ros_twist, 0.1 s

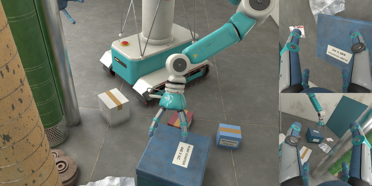R 422 -121 460, -3 100 -7, 97 1 -24, 126, tips 0 -73 123, 72 0 123, 0 72 123, -72 0 123. L 415 561 251, 37 33 -87, -2 -93 -36, 126, tips 0 73 123, 73 0 123, 0 -73 123, -73 0 123. Camera 824 950 840, -47 -63 -61, -80 60 0

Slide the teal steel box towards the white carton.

right_twist: {linear: {x: 0.000, y: 0.000, z: 0.000}, angular: {x: 0.00, y: 0.00, z: 0.00}}
right_gripper: {position: 0.126}
right_thumb: {thumb_x: 0.000, thumb_y: 0.000, thumb_z: 0.000}
right_index: {index_x: 0.000, index_y: 0.000, index_z: 0.000}
right_middle: {middle_x: 0.000, middle_y: 0.000, middle_z: 0.000}
right_ring: {ring_x: 0.000, ring_y: 0.000, ring_z: 0.000}
left_twist: {linear: {x: 0.214, y: 0.122, z: 0.004}, angular: {x: 0.24, y: 0.07, z: -0.27}}
left_gripper: {position: 0.126}
left_thumb: {thumb_x: 0.000, thumb_y: 0.000, thumb_z: 0.000}
left_index: {index_x: 0.000, index_y: 0.000, index_z: 0.000}
left_middle: {middle_x: 0.000, middle_y: 0.000, middle_z: 0.000}
left_ring: {ring_x: 0.000, ring_y: 0.000, ring_z: 0.000}
